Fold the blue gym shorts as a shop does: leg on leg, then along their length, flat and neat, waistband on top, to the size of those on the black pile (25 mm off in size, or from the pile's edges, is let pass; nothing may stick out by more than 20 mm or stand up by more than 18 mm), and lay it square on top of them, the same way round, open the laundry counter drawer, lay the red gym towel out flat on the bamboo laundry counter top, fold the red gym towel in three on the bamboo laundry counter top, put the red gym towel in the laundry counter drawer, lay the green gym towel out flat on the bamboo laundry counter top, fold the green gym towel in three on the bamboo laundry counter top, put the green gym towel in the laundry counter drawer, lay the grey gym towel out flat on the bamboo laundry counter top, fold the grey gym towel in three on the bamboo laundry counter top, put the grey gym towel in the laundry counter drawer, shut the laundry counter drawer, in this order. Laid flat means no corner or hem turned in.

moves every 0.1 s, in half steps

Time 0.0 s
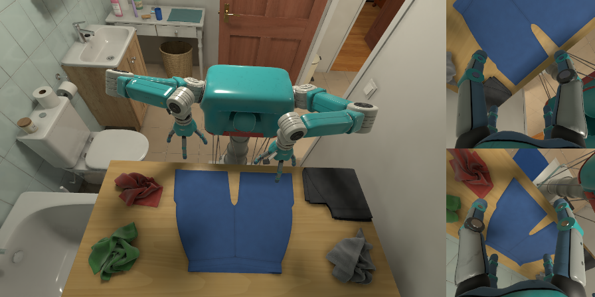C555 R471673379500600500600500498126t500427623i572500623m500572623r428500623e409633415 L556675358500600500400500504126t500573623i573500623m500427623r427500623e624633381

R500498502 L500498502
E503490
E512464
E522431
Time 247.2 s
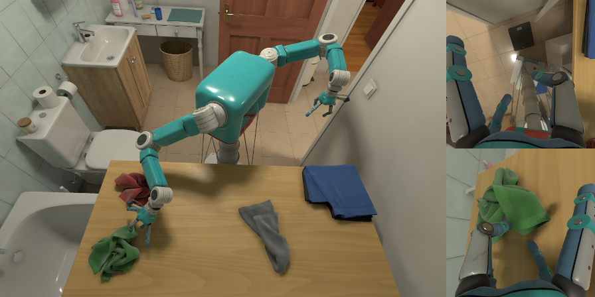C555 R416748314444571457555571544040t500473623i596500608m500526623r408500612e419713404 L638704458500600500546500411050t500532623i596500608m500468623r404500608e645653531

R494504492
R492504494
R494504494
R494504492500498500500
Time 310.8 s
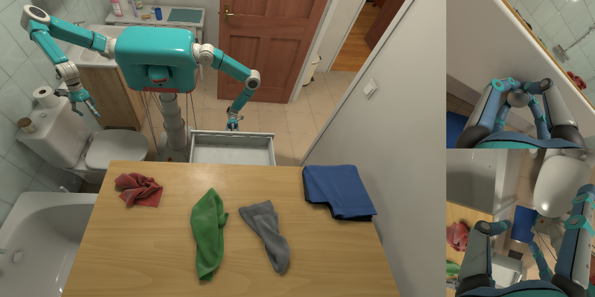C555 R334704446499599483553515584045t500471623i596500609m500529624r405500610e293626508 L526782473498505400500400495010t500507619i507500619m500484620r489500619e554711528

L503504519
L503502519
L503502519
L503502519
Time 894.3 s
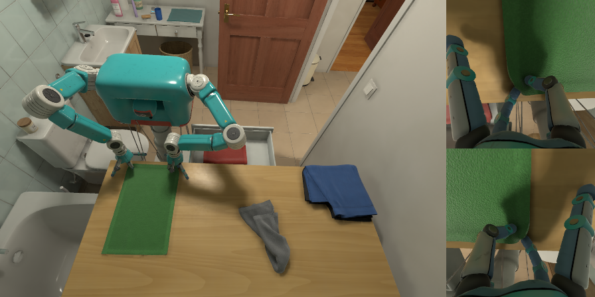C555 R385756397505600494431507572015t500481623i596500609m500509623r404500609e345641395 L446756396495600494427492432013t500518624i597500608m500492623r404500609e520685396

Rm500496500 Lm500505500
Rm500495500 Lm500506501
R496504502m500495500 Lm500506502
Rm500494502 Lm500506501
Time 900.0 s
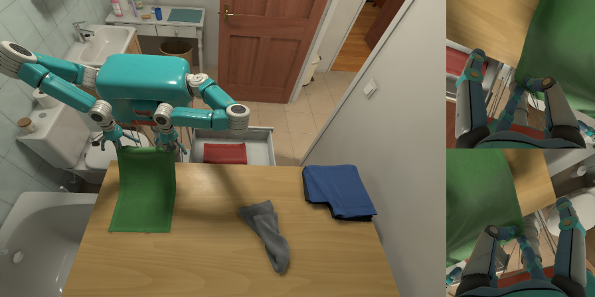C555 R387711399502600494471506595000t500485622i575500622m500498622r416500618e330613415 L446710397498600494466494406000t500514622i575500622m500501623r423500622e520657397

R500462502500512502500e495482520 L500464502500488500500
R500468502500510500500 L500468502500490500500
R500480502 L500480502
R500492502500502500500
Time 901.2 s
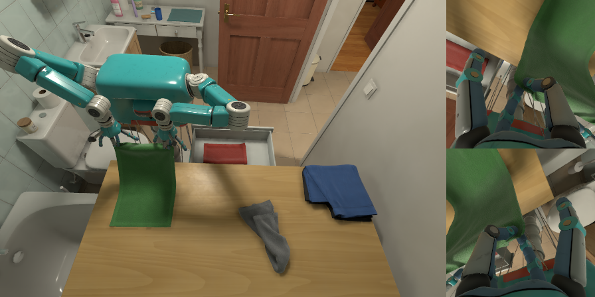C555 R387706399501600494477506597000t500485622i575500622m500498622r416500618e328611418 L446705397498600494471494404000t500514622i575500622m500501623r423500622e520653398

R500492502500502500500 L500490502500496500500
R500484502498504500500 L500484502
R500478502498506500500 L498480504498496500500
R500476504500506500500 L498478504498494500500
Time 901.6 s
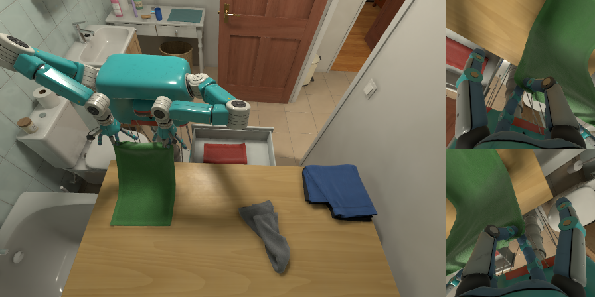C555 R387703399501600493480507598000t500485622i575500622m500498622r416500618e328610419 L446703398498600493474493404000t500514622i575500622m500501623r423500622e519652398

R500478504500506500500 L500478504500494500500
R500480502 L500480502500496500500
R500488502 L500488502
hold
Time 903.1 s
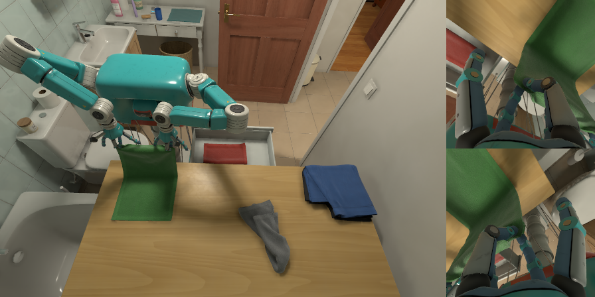C555 R387713401501600493492507599000t500485622i575500622m500498622r416500618e334610417 L446713399499600494486494401000t500514622i575500622m500501622r423500622e519656396

R502540502502510500500 L502542504500488500500
R500538502500512500500 L500540502500488500500
R500536502500512500500 L500536502500488500500
R500534500502516500500 L500532500502484500500
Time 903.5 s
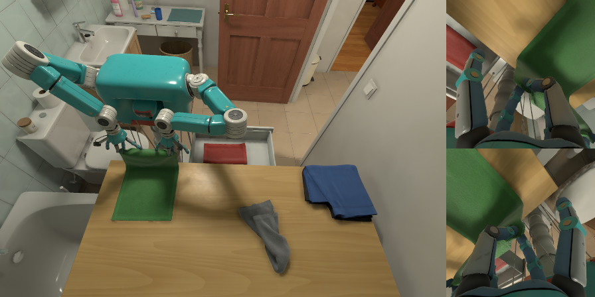C555 R387722401500600494500506600000t500485622i575500622m500498622r416500618e340613413 L446722399500600494495494400000t500514622i575500622m500501622r423500622e518662395

R500530496502522500500e528512487 L502530496502478500500
R498526488502526500500e524512487 L502528488504474500500
R497524482504528500500e514518484 L501524482504472500500
R497522476506528498500e503522482 L499520476504474500500
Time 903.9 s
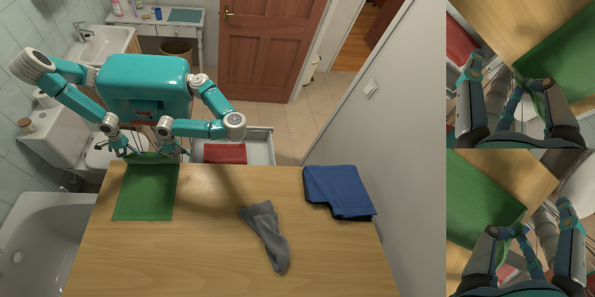C555 R387728399500600497519503598000t500485622i575500622m500498622r416500618e345616410 L446729397500600497514497401000t500514622i575500622m500501622r423500622e518667394

R497518472504526498500e499522482 L499516472504474500500
R499512474502522500500 L501512474502476500500
R499508478502518500500 L501508478502480500500
R498504488502512500500 L502504488
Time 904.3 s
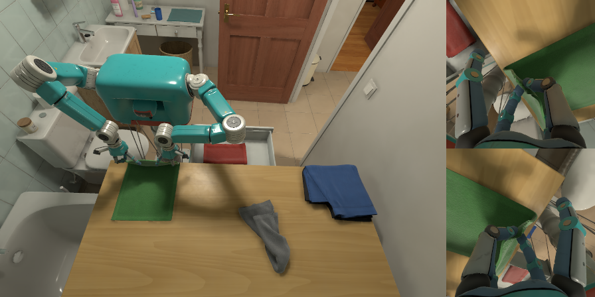C555 R387732393501600499535501594000t500485622i575500622m500498622r416500618e344621406 L446732391500600500531500405000t500514622i575500622m500501622r423500622e518669394

L500500496500496500500
hold
L502496502
hold
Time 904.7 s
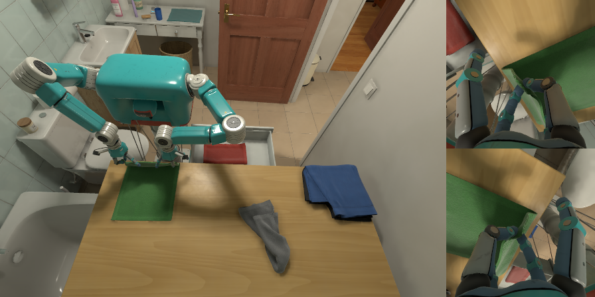C555 R387732392501600500538500593000t500486622i575500622m500498622r416500618e344621406 L446732390500600500533500405000t500514622i575500622m500501622r423500622e518670394

hold
hold
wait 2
R498496500 L502498500
R500502494502504500500 L500502494502496502500
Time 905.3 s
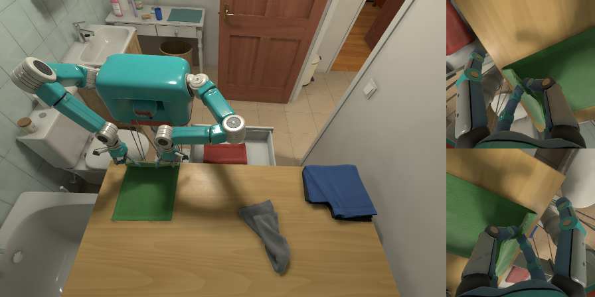C555 R387733392501600500538500593000t500486622i575500622m500498622r416500618e344621406 L446733390500600500533500406000t500514622i575500622m500501622r423500622e518670394

R500508486504510498500 L500508488504490502500
R499514480504514498500 L499512482504486502500
R499516478504518498500 L497516478504484502500
R499518478506518498500 L497518476506482504500
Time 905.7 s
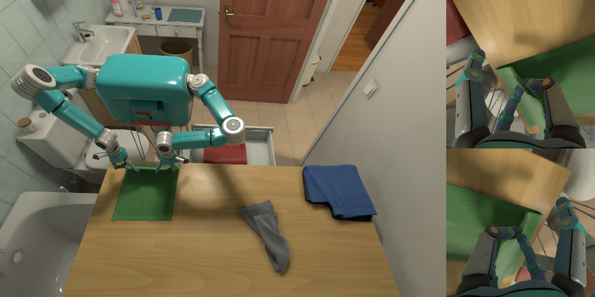C555 R387736387503600503548496587000t500486622i575500622m500498622r416500618e343626403 L445736386498600504543504410000t500513622i575500622m500501622r423500622e518672394

R499520476506518498500e493528482 L499518476506480504500
R497520474506520498500e495528482 L499520476506480502500
R499522476506522498500e493530482 L499524476506480502500
R499524476506520496500e491532482 L499524476504482504500
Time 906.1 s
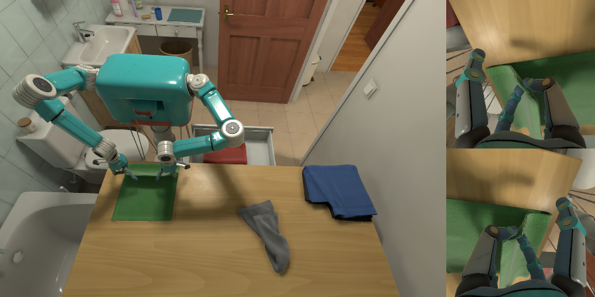C555 R387742382506600507561491579000t500486622i575500622m500498622r416500618e341632399 L444742380495600508556510418000t500513622i575500622m500501622r423500622e517676393

R497526476506516496500 L499524476504484504500
R497524478504512496500 L501524478504486504500
R497524480504510496500 L501524480504490504500
R499522482504510496500 L501522482504490504500
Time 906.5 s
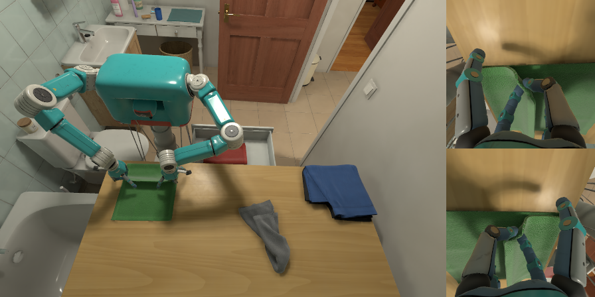C555 R387748377510599511568486572000t500486621i575500622m500498622r416500618e339640395 L444748375491599511563514424000t500513622i575500622m500501622r423500622e517680394

R498520484504510498500e480538487 L500520484504490504500
R498518486502508498500 L500518486502492502500
R498516488502508498500 L502516488502494502500
R500508494 L502508494
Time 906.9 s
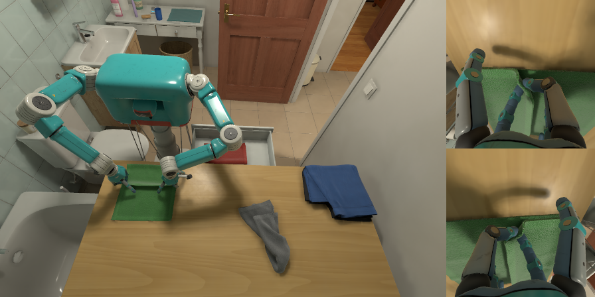C555 R387752374512599512572483568000t500486621i575500622m500498622r416500618e336647393 L444752372488598513567518428000t500513622i575500622m500501622r423500622e516684394

L502500500
R498498502
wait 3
Rt500521487i502500499m500472472r498500499 Lt500479486i502500499m500528472r498500499
Rt500508494i510500495m500492489r496500497 Lt500492494i510500495m500508489r491500495
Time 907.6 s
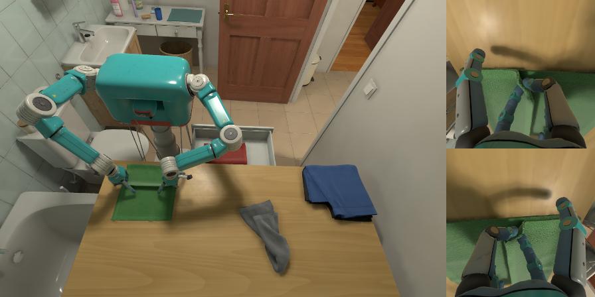C555 R387752374512599512572483568000t500486621i575500622m500498622r416500618e336648392 L444752372488598513567518428000t500513622i575500622m500501622r423500622e516684394

Rt500492500i514500492m500519499r491500493 Lt500508500i515500492m500481500r488500493
Rt500486502i516500490m500528501r492500494 Lt500515502m500472501r484500489
Rt500483503i513500491m500530501r493500494 Lt500517503i511500492m500470502r487500490
Rt500490502m500521502r494500495 Lt500510502m500480502
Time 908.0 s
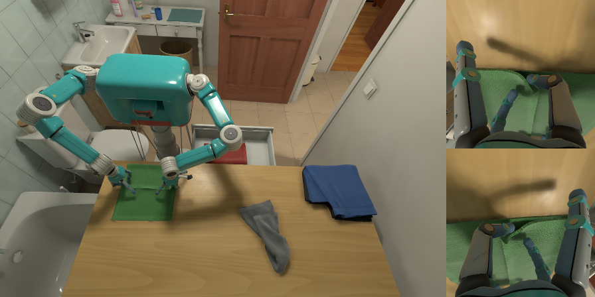C555 R387752374512599512572483568032t500475623i591500612m500520622r408500612e336648392 L444752372488598513567517428032t500525623i590500614m500480622r408500612e516684394

Rt500497501i505500496m500508501 Li506500495m500492501
Lt500499500i504500496m500499500
Rt500501500 Lt500499500m500501500
Rm500499500
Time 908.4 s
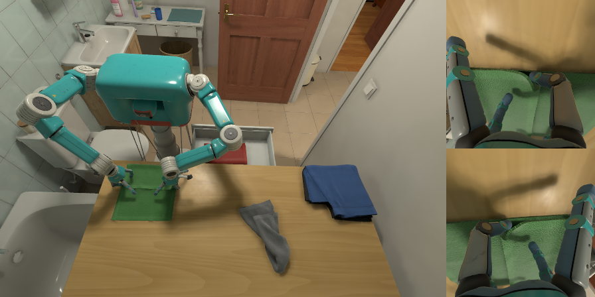C555 R387752374512599512572483568044t500472623i596500609m500529623r404500609e336648392 L444752372488598513567517428043t500528623i595500609m500471623r404500609e516684394

Rm500499500
hold
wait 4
R496478500 L504480500
R492460496498500500500 L508462496
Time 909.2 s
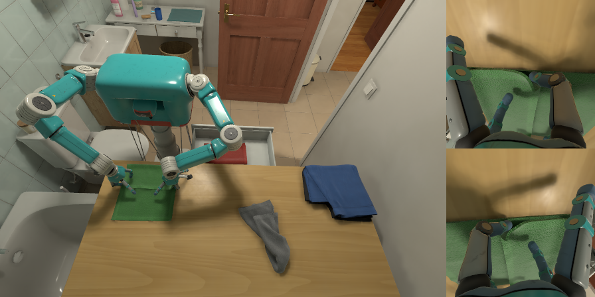C555 R387751373512599512572483568042t500472623i596500609m500528623r404500609e335647393 L445751372488598513567517428043t500528623i596500608m500472623r404500608e516683394

R492456494 L508454494498498498500
R492462492498500500500 L508460492
R494474488 L506476488498500498500
R494488484498500502500e502496502 L506490484
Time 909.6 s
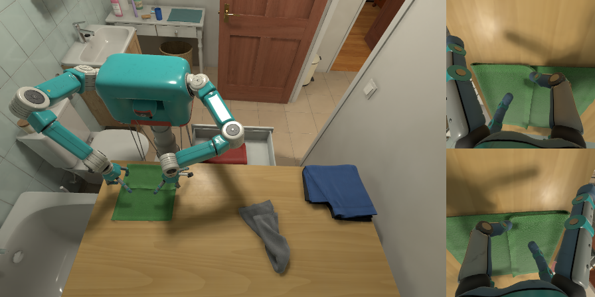C555 R385743371512599511572484568042t500472623i596500609m500528623r404500609e331643395 L446743369489599511568516428043t500528623i596500608m500472623r404500608e517679394

R493498478e508504498 L503496478498500498500
R495498472498500502500 L503498472
R495498464498500502500 L503498466498500498500
R495500460498500502500 L503498462496500498500
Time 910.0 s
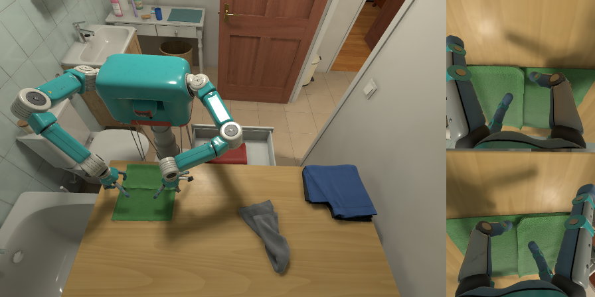C555 R384743365510599509572486568042t500472623i596500609m500528623r404500609e332645394 L447743363490599510568514428043t500528623i596500608m500472623r404500608e515679393

R495500454498500502500 L503500454
R495500450498500502500 L502500450498500498500
R496502444498500502500e518530489 L500500446498500498500
R496502440496500502500e522532489 L500502442498500498500
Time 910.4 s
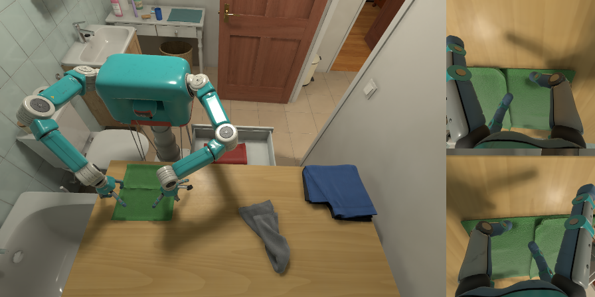C555 R383744353509599509572488568042t500472623i596500609m500528623r404500609e334651392 L447744352492599509568512428043t500528623i596500608m500472623r404500608e510679390

R496502438e524536489 L500504440498500498500
R494504436498500502500 L498504438496500498500
R496504438 L498504440
R498506438498500502500 L500504440498500498500
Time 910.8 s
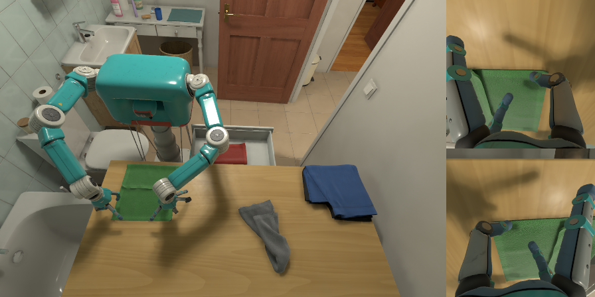C555 R382745339508599507572489569042t500472623i596500609m500528623r404500609e340661389 L447746338493599507568510428043t500528623i596500608m500472623r404500608e500681387

R498506440 L500504444
R497504450 L499504450498500498500
R497500472 L499502472
L500498492
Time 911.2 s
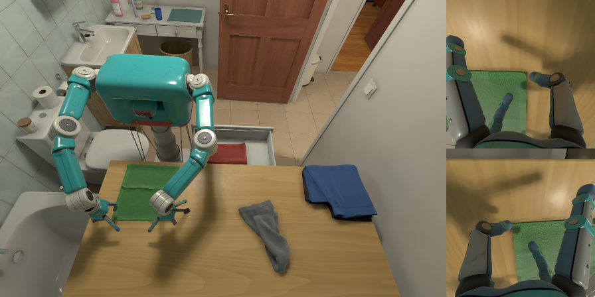C555 R382747329507599507572490569042t500472623i596500609m500528623r404500609e349673389 L447747328494600507568509427043t500528623i596500608m500472623r404500608e489682385

R500496500
hold
hold
hold
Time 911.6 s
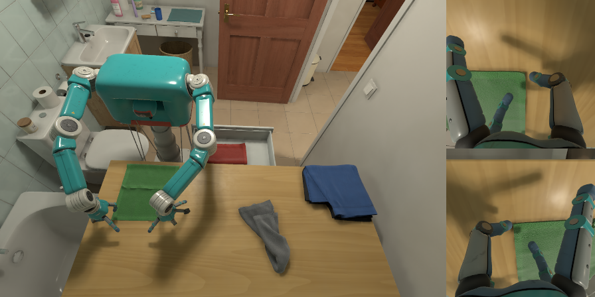C555 R382747328507600507572490569042t500472623i596500609m500528623r404500609e349673389 L447747327494600507568509427043t500528623i596500608m500472623r404500608e488682385

R502506500498502502500 L500506504
R506516500 L500516504
R510524500 L500524504
R510524498 L498524504498498500500
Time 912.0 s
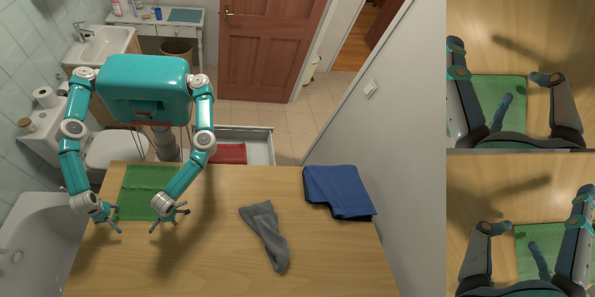C555 R383751328506600506573491568042t500472623i596500609m500528623r404500609e352677389 L447751328494600507568509428043t500528623i596500608m500472623r404500608e488684385

R508524498 L498522506
R506520498 L500518506
R504510500 L500510504
hold
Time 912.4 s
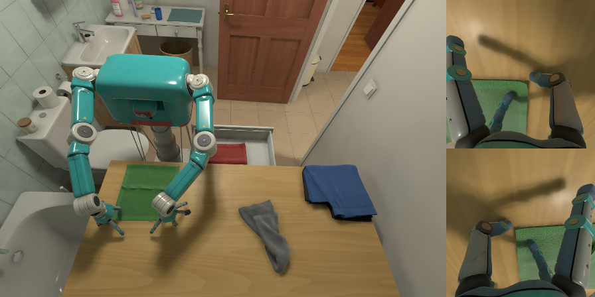C555 R384755327507600506573491568042t500472623i596500609m500528623r404500609e358685391 L447755328494600506569509428043t500528623i596500608m500472623r404500608e488687386

hold
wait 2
R500498502 L500498502
R500500502 L498500502
R500504504 L498504502
